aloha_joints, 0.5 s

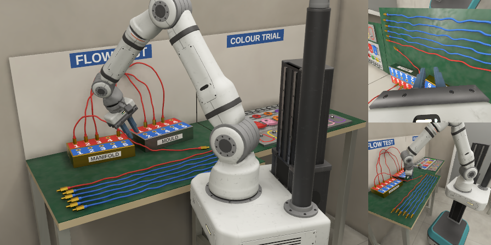R joints 46 25 113 -33 54 35, 304 -394 965, -40 -22 -89, 76 47 -45, 21. Torso joints 501. Base. Camera 451 1033 1532, -22 -91 -35, -97 24 -2
[0.806, 0.444, 1.971, -0.569, 0.942, 0.608, 0.19, 0.501, 0.000, 0.000, 0.000]

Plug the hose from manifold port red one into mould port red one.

[1.096, 0.516, 1.934, -0.591, 1.036, -0.185, 0.19, 0.501, 0.000, 0.000, 0.000]
